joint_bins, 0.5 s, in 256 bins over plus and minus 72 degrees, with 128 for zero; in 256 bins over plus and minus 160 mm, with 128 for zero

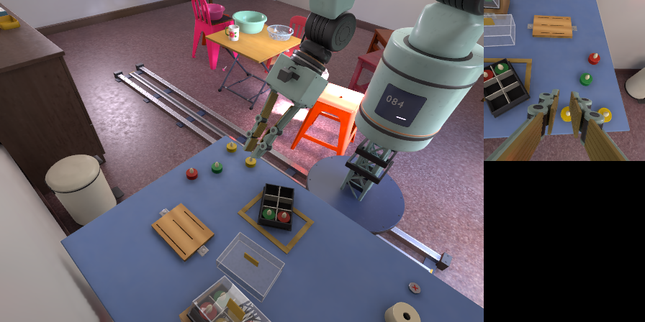R joints 23 50 145 -9 -48 -6, 628 -212 85, 55 -10 -83, -16 -99 1, 22. Torso joints 156. Camera 1066 104 588, -54 -44 -72, -68 73 6

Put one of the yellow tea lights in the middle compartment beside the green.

131 130 128 127 126 128 32 128
